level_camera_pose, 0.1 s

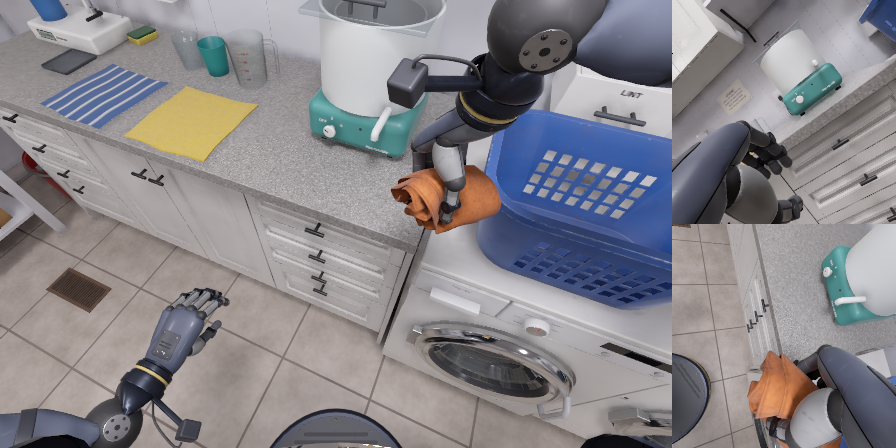R 131 324 263, 14 91 -40, -31 42 85, 20, tips 15 28 124, 21 63 126, 4 63 125, -13 58 122, -28 59 109. L -226 606 226, 23 75 63, -26 67 -70, 32, tips 15 -23 124, 21 -70 125, 4 -70 125, -12 -71 122, -27 -73 109. Base. Head 0 54. Camera 767, 0 81 59, 100 0 0
R533581316514591460469542585020t500500500i500500500m500500500r500500500l500500500 L443651307523575563474567430032t500500500i500500500m500500500r500500500l500500500 B500500500 E500500

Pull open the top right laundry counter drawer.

R533581316514591460469542585018t500502500i500499499m500500499 L443652306523575563474567430032
